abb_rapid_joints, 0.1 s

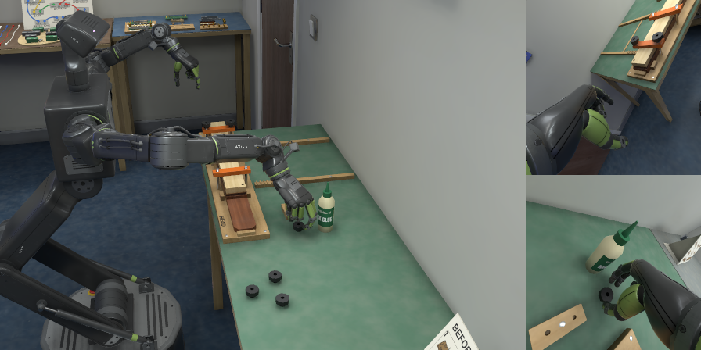R joints 108 47 -123 80 67 -70 91, 598 -405 34, 0 -1 -100, 62 -79 0, 38, tips 15 22 124, 24 75 125, 6 75 125, -10 40 66, -21 39 59. L joints 134 98 -109 107 105 -80 -21, 371 438 151, 1 0 -100, -84 55 0, 49, tips 15 -3 125, 15 -90 126, 6 -44 74, -10 -40 66, -21 -39 60. Torso joints 336. Base. Camera 235 -1685 916, 17 86 -48, 98 -20 0
T_ROB_R: MoveAbsJ [108.3,47.3,-122.8,79.8,67.0,-70.5,90.6], vmax, fine, tool0;
T_ROB_R: g_MoveTo 38.4;
T_ROB_R: Set_thumb [15.1,21.7,123.9];
T_ROB_R: Set_index [23.6,75.1,125.0];
T_ROB_R: Set_middle [6.1,75.2,124.8];
T_ROB_R: Set_ring [-10.0,39.8,65.5];
T_ROB_R: Set_little [-21.4,39.1,59.3];
T_ROB_L: MoveAbsJ [133.7,98.1,-108.8,107.5,105.1,-80.2,-20.5], vmax, fine, tool0;
T_ROB_L: g_MoveTo 49.1;
T_ROB_L: Set_thumb [15.1,-2.9,124.5];
T_ROB_L: Set_index [15.4,-90.3,125.7];
T_ROB_L: Set_middle [6.3,-43.6,74.1];
T_ROB_L: Set_ring [-10.1,-40.0,65.7];
T_ROB_L: Set_little [-21.0,-38.8,59.6];
Set_torso [336.4];
Set_base [0.0,0.0,0.0];

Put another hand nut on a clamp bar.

T_ROB_R: MoveAbsJ [106.3,47.5,-121.9,79.6,65.6,-69.9,91.4], vmax, fine, tool0;
T_ROB_R: g_MoveTo 37.8;
T_ROB_R: Set_thumb [15.0,22.3,123.9];
T_ROB_R: Set_index [23.6,72.0,125.0];
T_ROB_R: Set_middle [6.1,72.6,125.3];
T_ROB_R: Set_ring [-10.1,40.4,66.0];
T_ROB_R: Set_little [-21.4,39.1,59.9];
T_ROB_L: MoveAbsJ [133.8,98.1,-108.8,107.5,105.2,-80.2,-20.5], vmax, fine, tool0;
T_ROB_L: g_MoveTo 48.7;
T_ROB_L: Set_index [15.4,-90.1,125.7];
T_ROB_L: Set_middle [6.4,-43.4,73.3];
T_ROB_L: Set_ring [-10.2,-40.1,65.8];
T_ROB_L: Set_little [-20.7,-38.7,59.6];
Set_base [0.0,0.1,0.0];
